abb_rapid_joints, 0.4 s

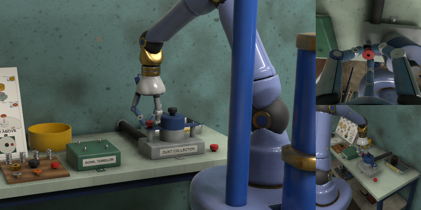R joints -43 16 -20 109 7 55 134, 432 184 111, 1 0 -100, -39 -92 -1, 25, tips 0 -20 146, 21 4 146, -14 15 145. Torso joints 440. Base. Camera -1069 747 521, 91 -36 -22, -36 -93 1
MoveAbsJ [-43.0,16.4,-19.5,108.8,6.5,55.3,133.7], vmax, fine, tool0;
g_MoveTo 25.0;
Set_thumb [0.0,-20.1,145.9];
Set_index [20.6,4.2,145.8];
Set_middle [-14.2,14.7,145.3];
Set_torso [440.3];
Set_base [0.0,0.0,0.0];

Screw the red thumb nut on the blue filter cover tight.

MoveAbsJ [-43.0,16.3,-19.5,108.7,6.5,55.5,133.8], vmax, fine, tool0;
g_MoveTo 32.1;
Set_thumb [0.0,-24.6,145.9];
Set_index [22.5,10.9,145.8];
Set_middle [-20.3,14.0,145.8];
Set_base [0.2,0.0,0.0];
